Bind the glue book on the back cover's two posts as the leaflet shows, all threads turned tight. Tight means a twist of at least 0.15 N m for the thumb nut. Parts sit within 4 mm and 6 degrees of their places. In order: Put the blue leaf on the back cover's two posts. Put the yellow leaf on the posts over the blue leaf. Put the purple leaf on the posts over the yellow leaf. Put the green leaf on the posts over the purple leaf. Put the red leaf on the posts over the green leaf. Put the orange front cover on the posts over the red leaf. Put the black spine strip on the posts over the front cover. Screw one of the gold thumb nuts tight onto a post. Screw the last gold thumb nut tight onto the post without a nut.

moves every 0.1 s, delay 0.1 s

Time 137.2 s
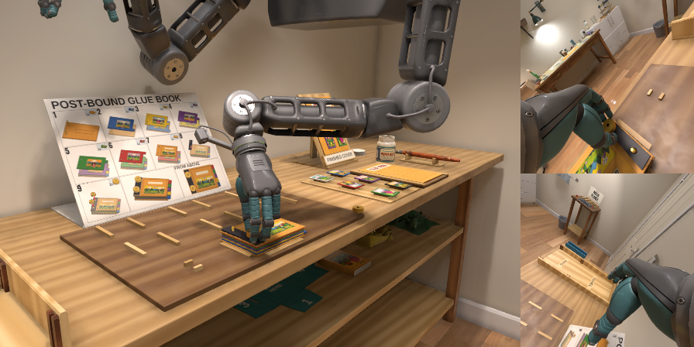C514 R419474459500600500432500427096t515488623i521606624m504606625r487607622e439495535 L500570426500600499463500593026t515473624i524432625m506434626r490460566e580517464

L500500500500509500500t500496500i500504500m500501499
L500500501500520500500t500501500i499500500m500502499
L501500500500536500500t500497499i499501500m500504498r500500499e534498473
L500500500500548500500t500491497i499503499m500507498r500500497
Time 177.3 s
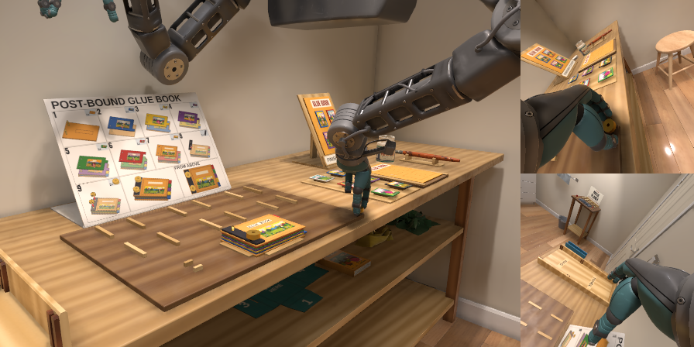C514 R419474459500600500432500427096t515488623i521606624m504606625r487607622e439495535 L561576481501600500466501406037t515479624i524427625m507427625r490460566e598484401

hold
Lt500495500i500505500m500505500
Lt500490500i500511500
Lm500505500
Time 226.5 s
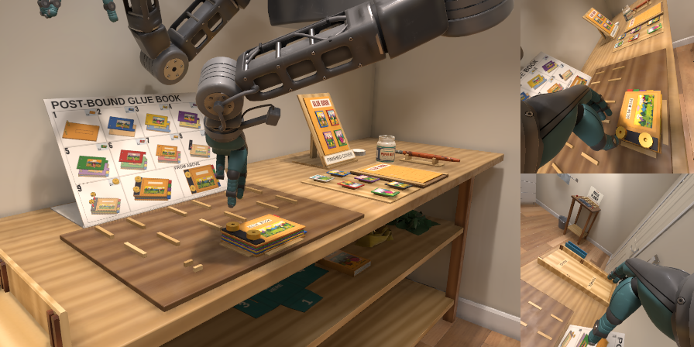C514 R419474459500600500432500427096t515488623i521606624m504606625r487607622e439495535 L492555436494600496500496400040t515480625i524426626m506426625r490460566e570472393

L538459514491481513500
L540474515493485510500e553481496
L532491513495490507500
L521502508497495504500
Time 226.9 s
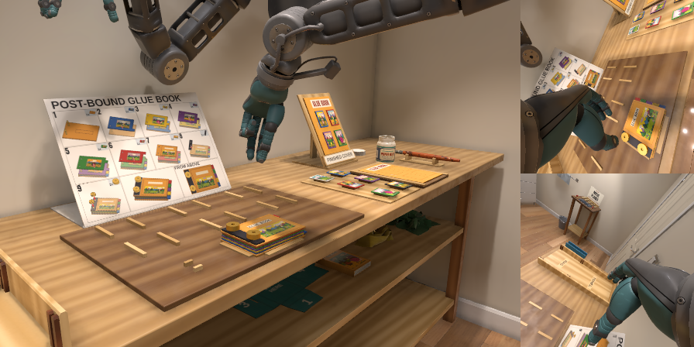C514 R419474459500600500432500427096t515488623i521606624m504606625r487607622e439495535 L505537440480596479527485405040t515480625i524426626m506426625r490460566e594462389

L509505504499498501500
hold
hold
hold
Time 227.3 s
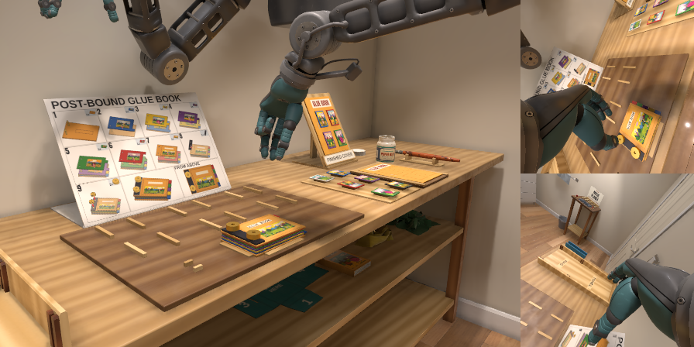C514 R419474459500600500432500427096t515488623i521606624m504606625r487607622e439495535 L510538442477594475533484407040t515480625i524426626m506426625r490460566e600462390

hold
L500500500
hold
hold
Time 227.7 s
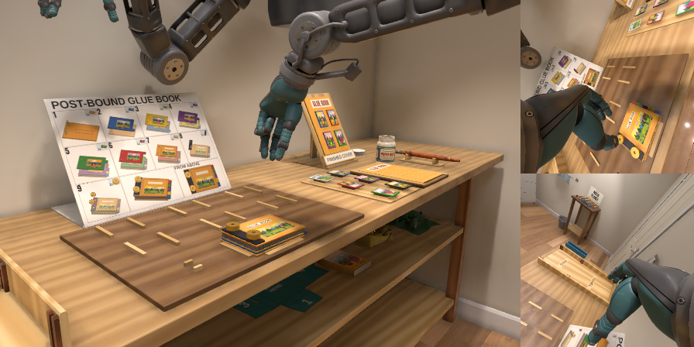C514 R419474459500600500432500427096t515488623i521606624m504606625r487607622e439495535 L510538442478594476532484407040t515480625i524426626m506426625r490460566e600462390

hold
hold
hold
hold
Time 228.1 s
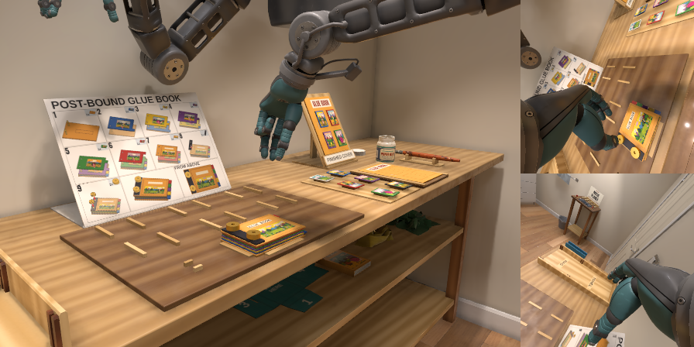C514 R419474459500600500432500427096t515488623i521606624m504606625r487607622e439495535 L510538442478594476532484407040t515480625i524426626m506426625r490460566e600462390

done
